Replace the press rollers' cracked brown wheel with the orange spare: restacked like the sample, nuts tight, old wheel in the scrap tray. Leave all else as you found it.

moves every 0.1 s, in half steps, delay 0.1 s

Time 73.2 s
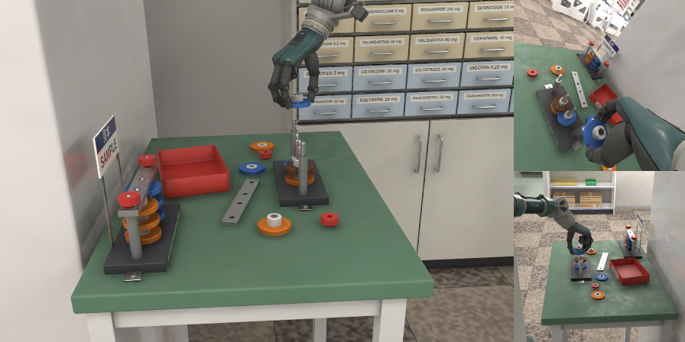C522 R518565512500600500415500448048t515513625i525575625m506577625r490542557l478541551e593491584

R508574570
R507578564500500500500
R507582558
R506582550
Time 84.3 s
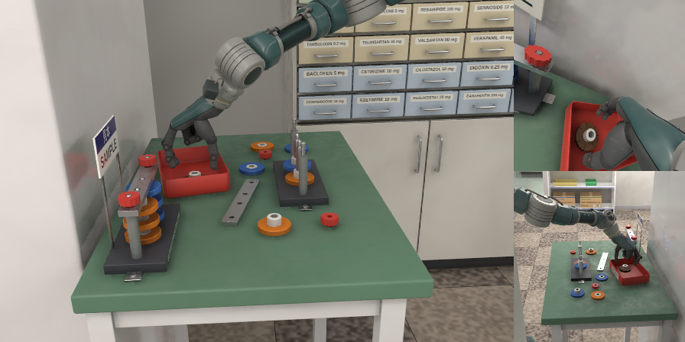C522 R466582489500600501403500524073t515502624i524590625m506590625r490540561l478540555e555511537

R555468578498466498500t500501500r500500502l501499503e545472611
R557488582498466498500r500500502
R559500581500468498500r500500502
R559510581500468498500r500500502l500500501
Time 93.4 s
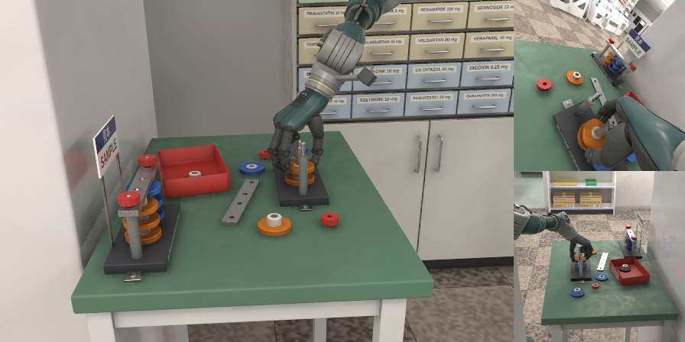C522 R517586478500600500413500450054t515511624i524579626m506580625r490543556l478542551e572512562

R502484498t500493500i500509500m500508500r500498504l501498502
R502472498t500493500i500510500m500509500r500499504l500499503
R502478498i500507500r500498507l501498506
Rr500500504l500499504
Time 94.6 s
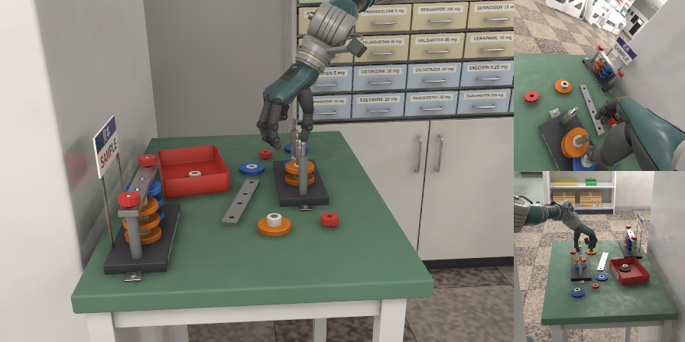C522 R508571480500600500412500453046t515516625i524578625m506576625r490541566l479539560e568503563

R409490512500504500500t500502500i500495500m500497500r500500501l500501500
R409506512500504500500t500504500i500495500r500500501
R411514511500506500500i500500501m500499500
R413522511t501510499i499497500m500496499r500500498l501500499e468502453
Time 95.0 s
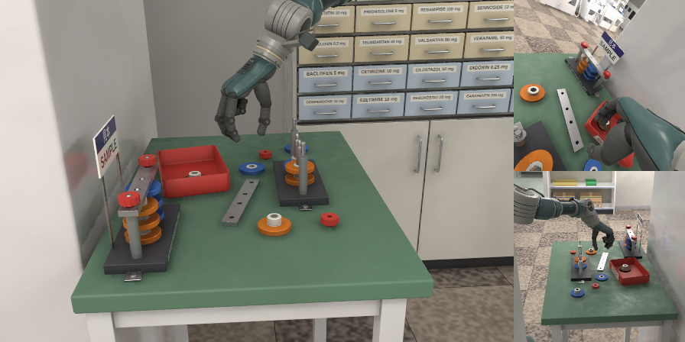C522 R488571482501600500410501456040t515519624i524575625m506574625r490541566l478540560e562502555

R415532511502504502500t500502500i500499500m500498500r500500499l500499500
R417540511502504502500t500499500m501500500r500499500
R426548508500504502500r500500501l500500501
R448546506500506502500
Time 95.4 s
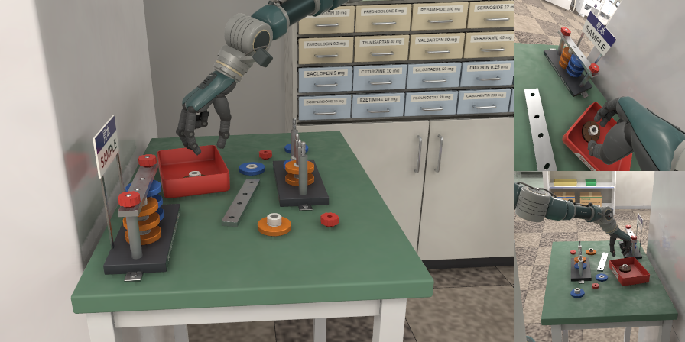C522 R469579485501600500409501458037t515521624i524574625m507572625r490540566l478539560e555506542

R474540504t500499500m500501500
R492524501500502502500
R498510498
hold
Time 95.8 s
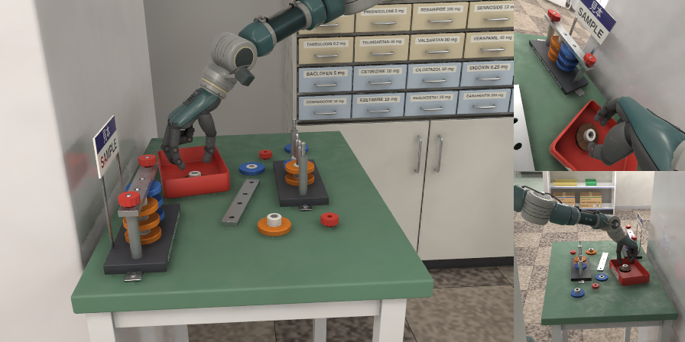C522 R465585486500600500408500460038t515521624i524574625m507573625r490540566l479539560e554510536

hold
hold
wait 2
R506498498
hold
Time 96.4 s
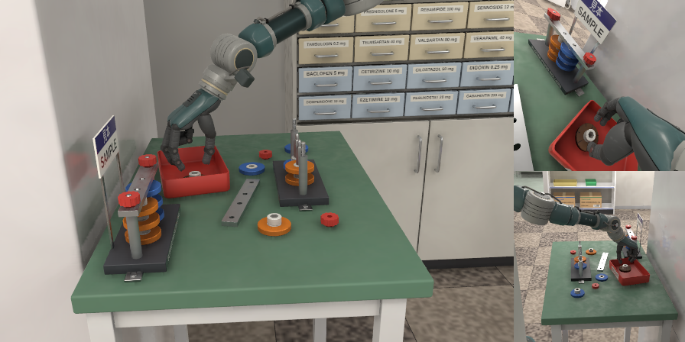C522 R465585485500600500408500460038t515521624i524574625m507573625r490540566l479539560e555510536

hold
hold
R502514498t500505500i500495500m500496500
R500528498500498500500
R502530496i500495500m500495500
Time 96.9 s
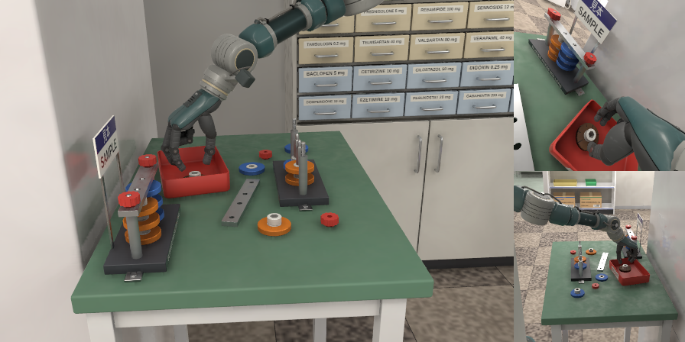C522 R465588486500600500408500460031t515524624i524570625m507570625r490540566l479539560e555512535

R502524496t500504500i500495500m500495500
R504516498i500495500m500496500
Rt500503500i500495500m500495500
Rt500504500i500495500m500495500
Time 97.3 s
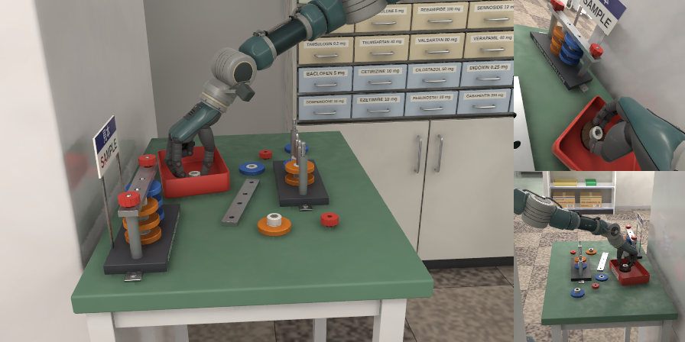C522 R465592485500600500409500460022t515528624i524564625m507565625r490540566l479539560e555514533

Rt500504500i500495500m500495500
Rt500504500i500494500m500495500
Rt500501500i500499500m500499500
Rt500508497i499497498m499498498r500500499l500500499
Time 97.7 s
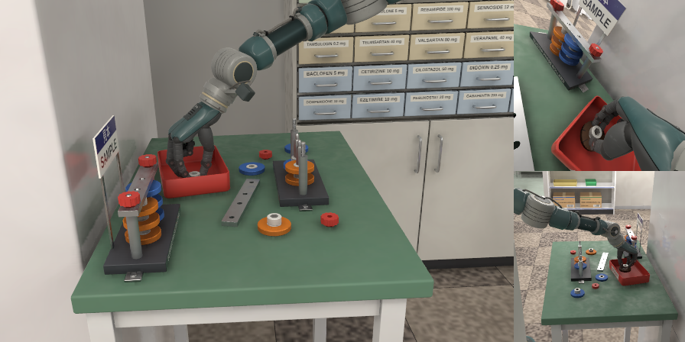C522 R465591485500600500409500460017t515529625i524561626m507561626r490540566l479539560e555514533

Rt501516495i498494497m499495497r500500497l501500497
Rt502519494i498491497m499492497
Rt502517495i498490497r500500497l501501497
Rm500493497r500500497
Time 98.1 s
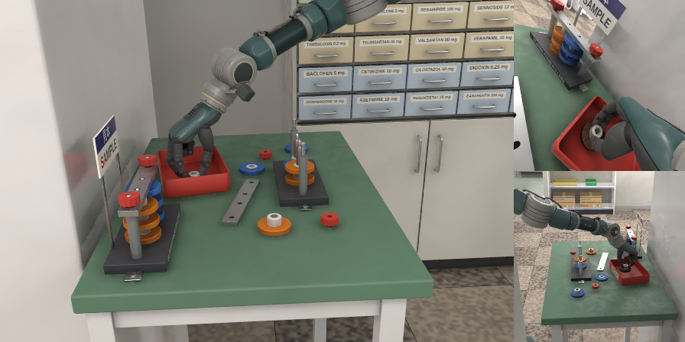C522 R465592485500600500409500460014t515532624i524562625m505560625r490540563l479539557e555514533

Rr500500497l500500498
R504496498r500500497l500500498
R506472498
R512444497500504500500t501513496i499491497m500495498r500501497l500501498e494462529
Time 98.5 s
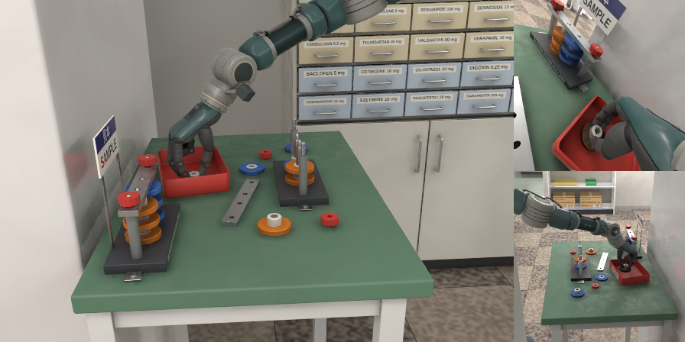C522 R465590485500600500409500460013t515532624i524561625m506559625r490540560l479540554e555513534

R532426495502506500500t501511497i499492498m500497499l500501498e502450550
R553426492502506500500m500496498r500501498l500501498e513458559
R571436488500506500500t501514496i498491497m500495498r500501498l500501498e519464561
R581448485500506500500t502516495i498490496m500494497e523476554
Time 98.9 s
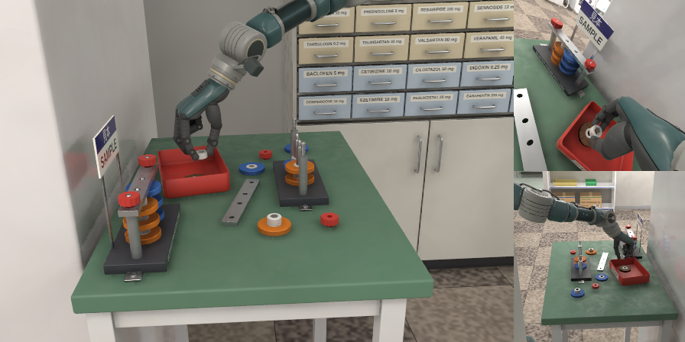C522 R475575484499600500407499464014t515532624i524561626m506560625r490542557l478541552e557503547

R591464484500506498500r499501499e526486550
R593474482500506498500r499501499
R595482482500506500500
R597488484500506500500
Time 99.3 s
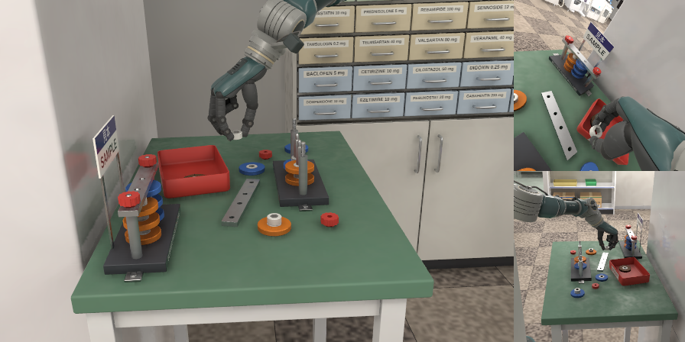C522 R495569481499600500405499468014t515532624i524561625m506559624r490543556l478542551e563501557

R597494484500506498500e524508526
R591500484500506498500e520510518
R573506486502506500500e513512511
R551510490502506500500
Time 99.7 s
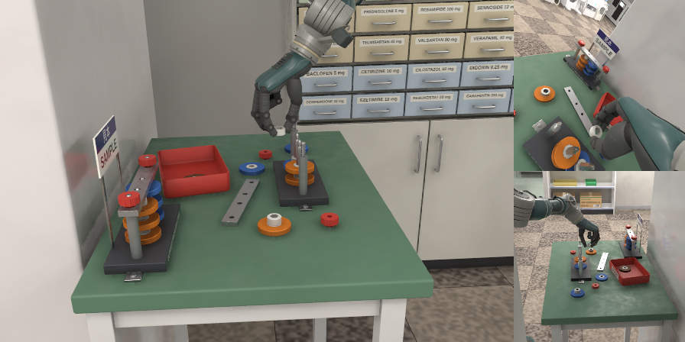C522 R512568479499600500404499472014t515532624i524561625m506559624r490543556l478542551e568504562

R528508494t501514495i498491497m500496498
R512504497t501511497i499493498m500497499r500501500
R504500498500500498500
hold
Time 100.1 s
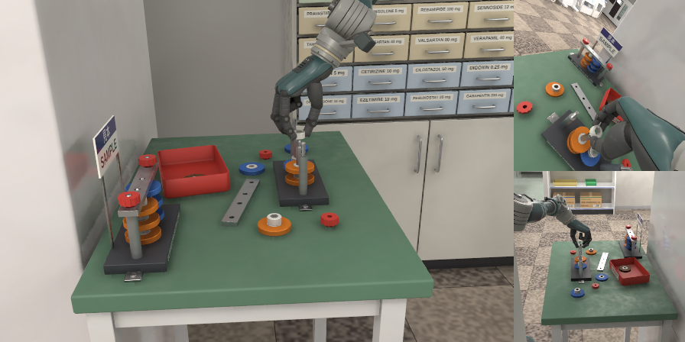C522 R517570478500600500403500474014t515532624i524561625m506560625r490543556l478542551e568505562

hold
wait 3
R500500498
hold
hold
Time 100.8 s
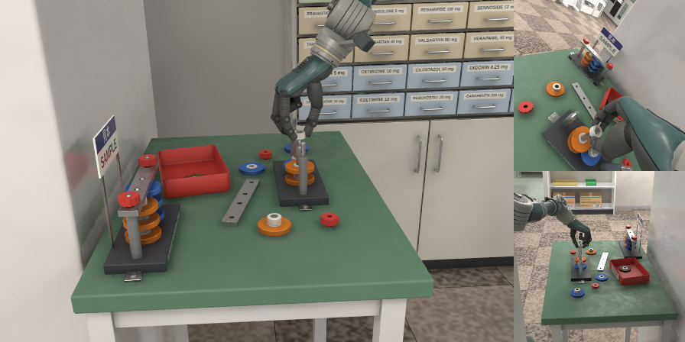C522 R517570478500600500403500474014t515532624i524561625m506560625r490543556l478542551e568505562

hold
R506502499
R508506501
R508514501
R504522498
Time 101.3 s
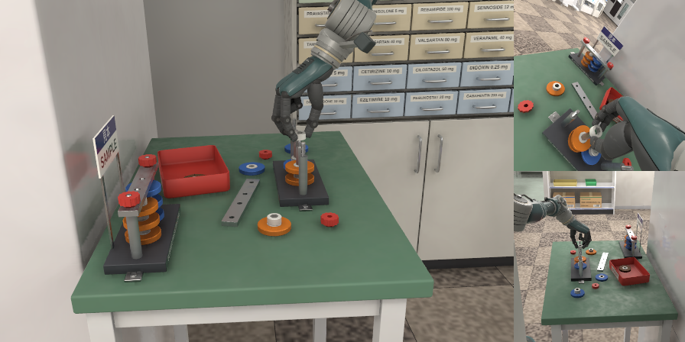C522 R518571479500600500403500474014t515532624i524561625m506560625r490543556l478542551e569506562

R502532496t502511497i498492498
R502536496
R504538498
R504536498t503513496i498490497m500495498
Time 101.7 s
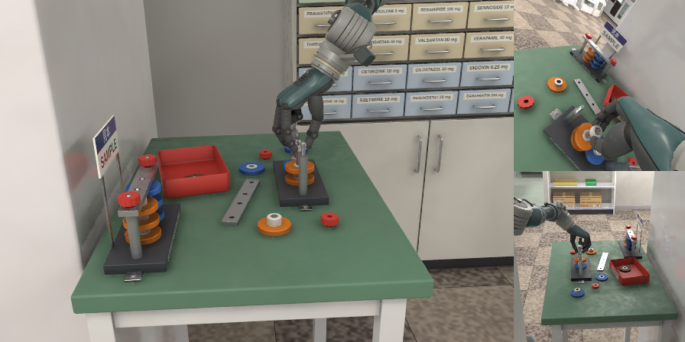C522 R517578479500600500403500474014t515532624i524561626m506560625r490543556l478542551e570510561

R504524498t503515495i498489496
R504510498t503516495m500493497
R504502496i498488496e498496498
Re498496498
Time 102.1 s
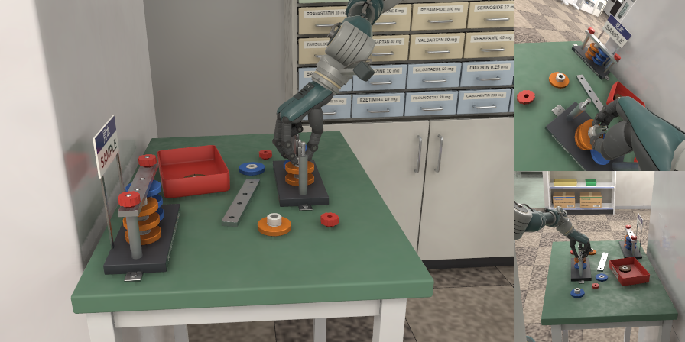C522 R517582479500600500403500475014t515532624i524561626m506560625r490543556l478542551e570512560

hold
hold
R504502496t502512496i498491497m500495498
R504504496t501504499i499497499m500498499
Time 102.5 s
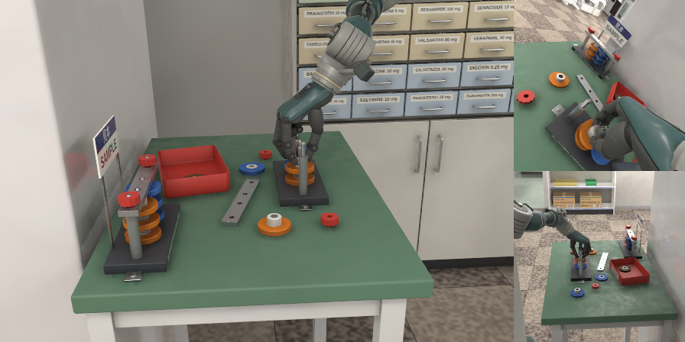C522 R517583479500600500403500475014t515532624i524561626m506560625r490543556l478542551e570512560

Rt500499500i500501500m500501500
Rt500499500i500501500m500501500
Rt500498500i500502500m500502500
R504494498t500498500i500502500m500502500
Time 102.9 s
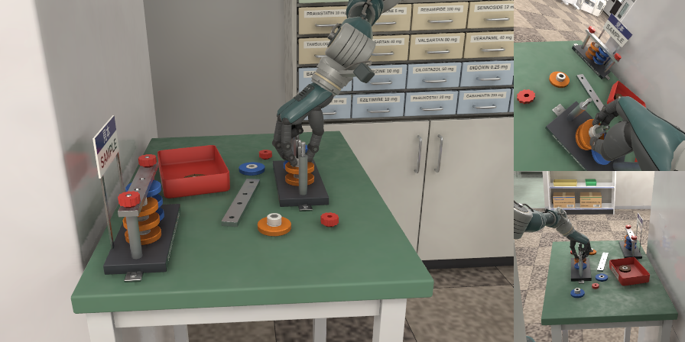C522 R518583479500600500403500474018t514530624i524564626m506562625r490543556l478542551e570512560

R502468502500496500500t500495500i500507500m500506500r500499501l500499501
R501442510500492502500t501489501i500511500m500513500r500499502
R501440538500488502500t501485501i500514500m501517500r500498506l501498505e518446543
R504456566500486500500t500482500i500516499m501517500r500499504l501499503
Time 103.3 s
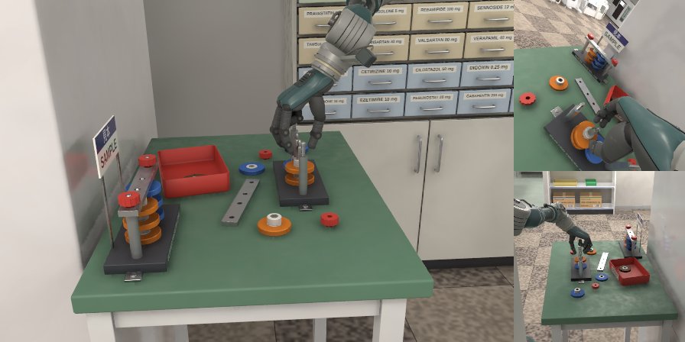C522 R518572484499600500405499468047t515517625i524578626m506579625r490541560l478540554e572505565

R503480588500484498500t500483500i500515500m500515500r500497504l501499505
R506502594500484498500t500490500i500510500m500509500r500498504l500499504
R504520596500484500500l500500504
R504530592500484500500
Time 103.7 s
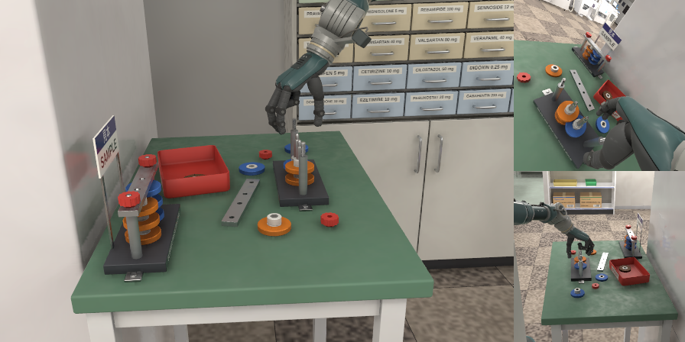C522 R518574505500600500410500456071t515504625i524590626m506590625r490539564l478539559e585498578

R506536590500486500500r500501501l501500501e547474532
R506540590500486500500r500501501e538476525
R505544588500484500500r500501501e530482518
R507546582500484500500e517482511
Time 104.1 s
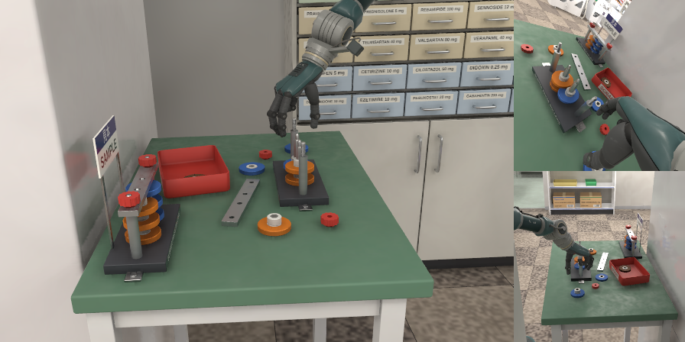C522 R519582523500600500415500448072t515504625i524590626m506590625r490540565l479539560e593493584

R505540564500484500500e500484502
R504532542500484500500e496498498
R502518520e498506498
R502508506e506510501
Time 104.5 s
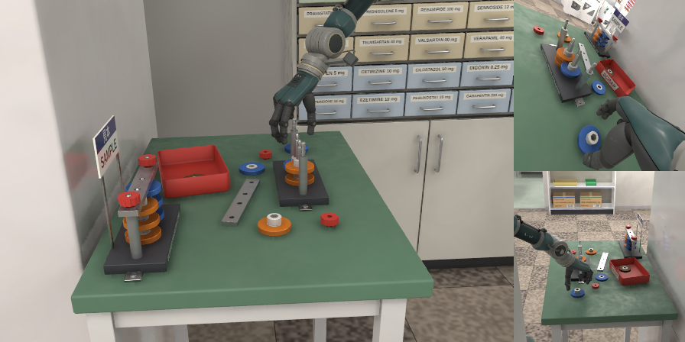C522 R519589534500600499420500440072t515504625i524590626m506590625r490540566l479539560e594492584

R504500498
hold
hold
hold
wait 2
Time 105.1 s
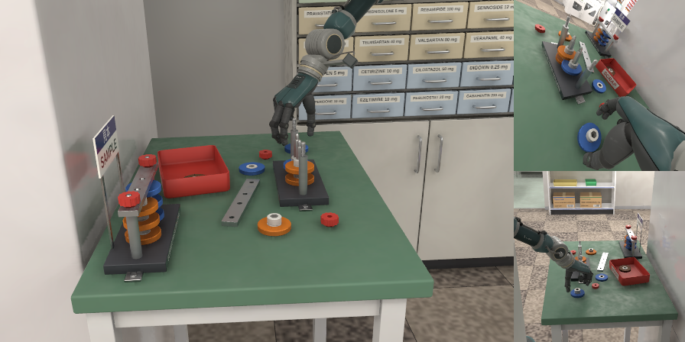C522 R519589534500600500420500440072t515504625i524590626m506590625r490540566l479539560e594493584

R503498494
hold
hold
hold
R502514498502498500500t500503500i500497500m500495500
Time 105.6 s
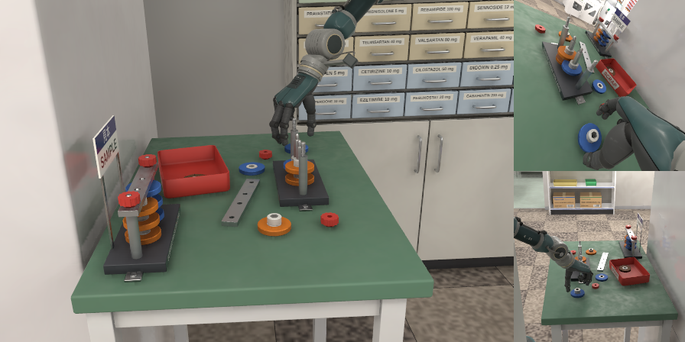C522 R519589534500600500420500440072t515504625i524590626m506590625r490540566l479539560e594493584

R500528498
R500532498500498500500i500497500m500495500
R502526498t500503500i500496500m500495500
R504514498m500495500
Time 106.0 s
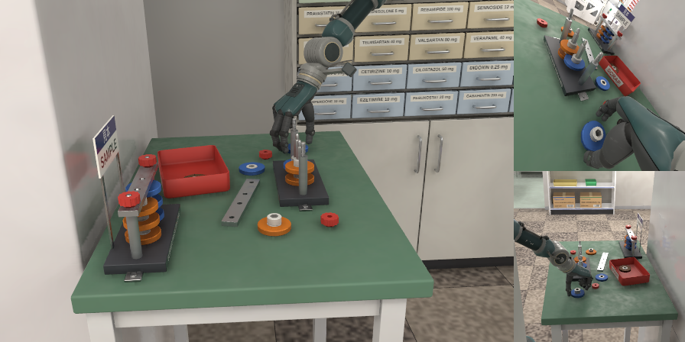C522 R519595534500600500421500438063t515507625i524586626m506584625r490540566l479539560e592496583

Rt500503500i500496500m500495500
Rt500503500i500496500m500495500
Rt500503500i500496500m500495500
Rt500503500i500495500m500495500
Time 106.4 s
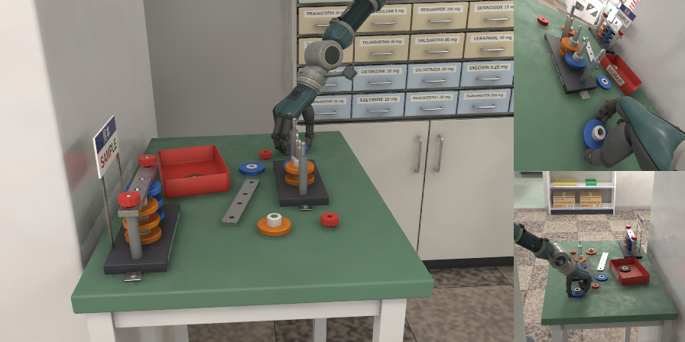C522 R519596534500600500421500438054t515510625i524581626m506578625r490540566l479539560e592496583

Rt500503500i500495500m500495500
Rt500499500i500495500m500501500
Ri500494500m500501500
Ri500494500
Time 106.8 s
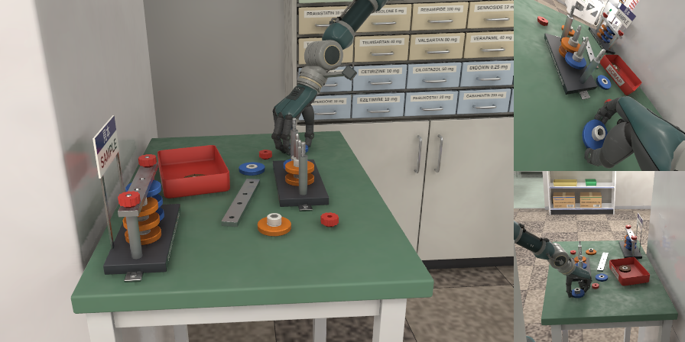C522 R519596534500600500421500438052t515509625i524576626m506577625r490540566l479539560e592496583

Rt500502500i500498500m500498500
R502500496t501511499i499496499m500495499r500500498l500500498
Rt501519498i499493498m500492498r500500497
R502494496t501520498i499491498m500492498r500500497l501500497
R501470494t501520497i499488498m500490498r500500497
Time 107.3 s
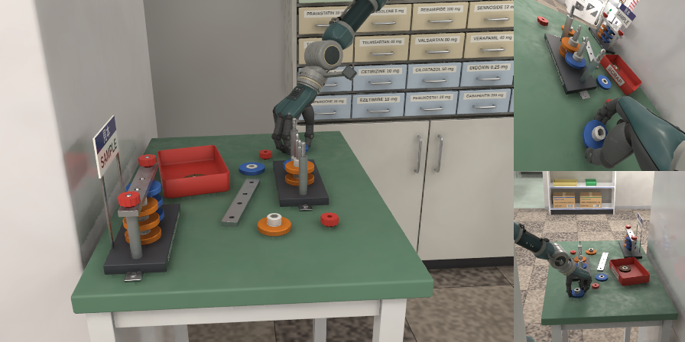C522 R519595534500600500421500439048t515512625i524574625m506576625r490540563l479539557e592496583

R501438490500502500500r500500497l501501497
R500416480500504500500r500500497
R501410468502504500500r500500497l500500498e513460511
R500414450502504500500r500501497l500500498
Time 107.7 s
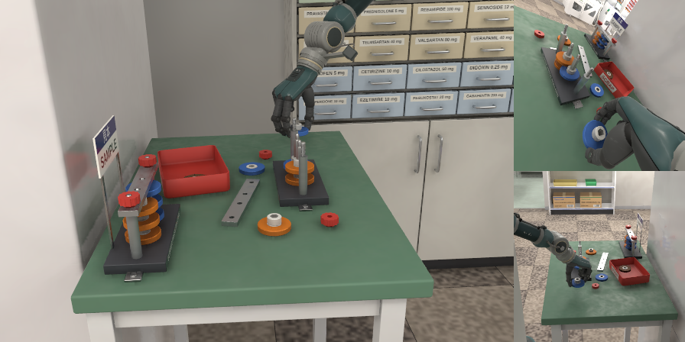C522 R519580531500600500420500440048t515511624i524573626m506575625r490540560l479540554e596489585

R498424434500504500500
R497438420500504500500
R497452412500504500500t502521497r500501499l500501498
R496466406500504500500
